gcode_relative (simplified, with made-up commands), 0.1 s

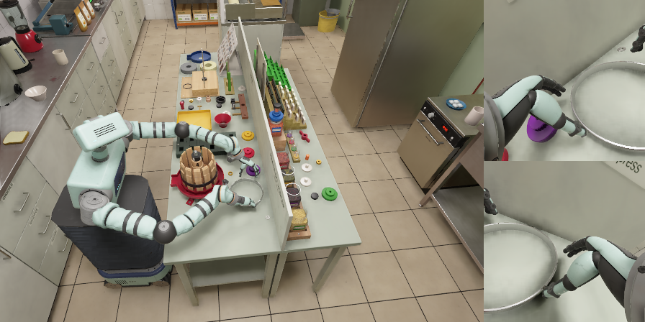R 728 -94 47, 9 33 -94, 98 -22 1, 76, tips 13 -5 104, 17 84 105, 3 84 105. L 757 90 46, -2 -34 -94, -100 9 -1, 75, tips 13 5 105, 18 -83 105, 3 -83 105. Base. Camera 673 -872 1221, 3 67 -74, 100 -5 0

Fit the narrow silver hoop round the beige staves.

T1 G91 G1 X0.0 Y-0.4 Z-7.5 A0.0 B0.0 C0.0 S76.1
T2 G91 G1 X0.6 Y0.5 Z-7.5
